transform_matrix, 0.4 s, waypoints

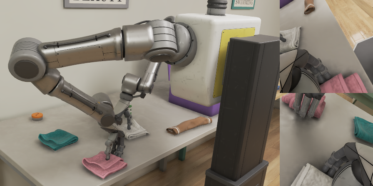R 467 3 28, -10 -26 -96, 13 95 -27, 47, tips 13 19 134, 25 83 136, 7 83 135, -11 83 132. L 316 198 27, -12 25 -96, -23 94 27, 48, tips 13 -19 134, 25 -83 136, 7 -83 135, -12 -83 131. Base. Camera -529 952 667, 66 -69 -31, -71 -70 7
right matrix: -0.987 0.129 -0.098 0.467 0.151 0.953 -0.261 0.003 0.059 -0.273 -0.960 0.028; gripper: 0.047; thumb: 0.013 0.019 0.134; index: 0.025 0.083 0.136; middle: 0.007 0.083 0.135; ring: -0.011 0.083 0.132
left matrix: -0.967 -0.226 -0.121 0.316 -0.249 0.937 0.245 0.198 0.058 0.267 -0.962 0.027; gripper: 0.048; thumb: 0.013 -0.019 0.134; index: 0.025 -0.083 0.136; middle: 0.007 -0.083 0.135; ring: -0.012 -0.083 0.131
base: 0.000 0.000 0.000

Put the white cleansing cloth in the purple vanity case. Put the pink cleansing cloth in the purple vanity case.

right matrix: -0.987 0.130 -0.098 0.467 0.151 0.954 -0.257 0.002 0.060 -0.269 -0.961 0.024; gripper: 0.045; thumb: 0.013 0.020 0.134; index: 0.025 0.081 0.136; middle: 0.007 0.081 0.135; ring: -0.011 0.080 0.132
left matrix: -0.967 -0.226 -0.121 0.315 -0.249 0.938 0.241 0.198 0.059 0.263 -0.963 0.023; gripper: 0.045; thumb: 0.013 -0.021 0.134; index: 0.025 -0.081 0.136; middle: 0.007 -0.081 0.135; ring: -0.012 -0.081 0.131
